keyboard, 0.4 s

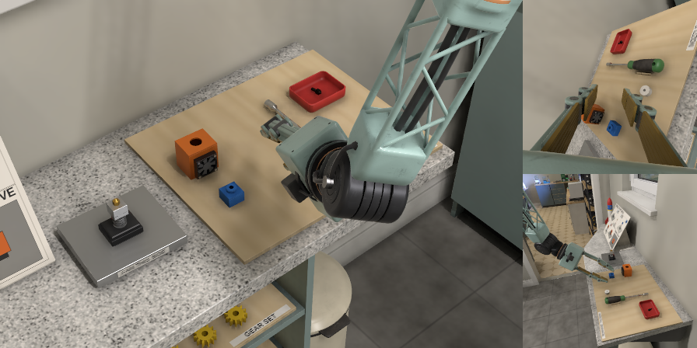R 31 944 1027, -27 54 80, 55 77 -33, 56. Base. Camera 1053, 0 70 72, 100 1 0

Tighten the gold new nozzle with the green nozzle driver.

> d41 f10 w14 i6 q22 l21
